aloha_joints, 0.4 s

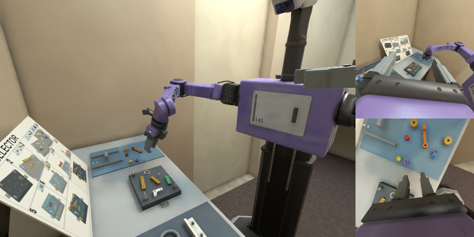R joints 105 69 72 116 -72 -116 -27, 482 -373 81, 16 -39 -91, -93 -36 0, 30. L joints 149 84 56 126 -11 -37 140, 446 145 402, 39 -92 -9, -92 -39 -3, 94. Torso joints 715. Base. Camera 822 230 429, -61 -73 -31, -76 65 -2
[2.599, 1.467, 0.969, 2.198, -0.200, -0.652, 2.448, 1.00, 1.831, 1.213, 1.250, 2.025, -1.249, -2.017, -0.468, 0.32, 0.715, 0.000, 0.000, 0.000]

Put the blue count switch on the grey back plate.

[2.600, 1.467, 0.969, 2.198, -0.201, -0.652, 2.450, 1.00, 1.827, 1.603, 1.285, 2.181, -1.495, -1.679, -1.397, 0.32, 0.715, 0.000, 0.000, 0.000]
